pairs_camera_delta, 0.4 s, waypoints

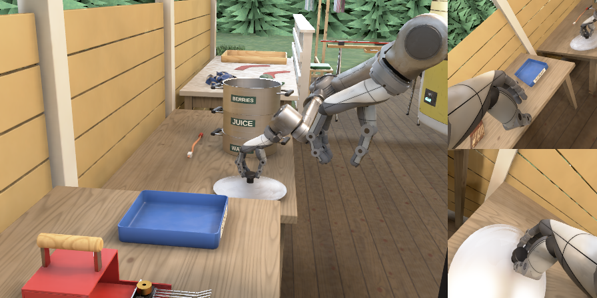R 92 84 1614, -2 95 32, -93 -14 33, 30, tips 15 28 134, 26 74 135, 7 75 135, -11 69 131. L 205 12 822, -2 95 32, 89 16 -42, 32, tips 15 -27 134, 25 -75 135, 6 -75 136, -11 -75 131. Base. Camera 660, 2 -95 -32

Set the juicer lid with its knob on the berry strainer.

R: position x=+2 y=-17 z=-6 rotation rx=+0.5 ry=-1.5 rz=-0.6 grip=-15 thumb thumb_x=+3 thumb_y=+38 thumb_z=-16 index index_x=-4 index_y=-23 index_z=-8 middle middle_x=+0 middle_y=-13 middle_z=-5 | L: position x=+0 y=+0 z=+0 grip=-1 thumb thumb_x=+0 thumb_y=+0 thumb_z=+0 index index_x=+0 index_y=+0 index_z=+0 middle middle_x=+0 middle_y=+0 middle_z=+0 ring ring_x=+0 ring_y=-1 ring_z=+0 | base forward=+0 left=+0 turn_left=+0.0
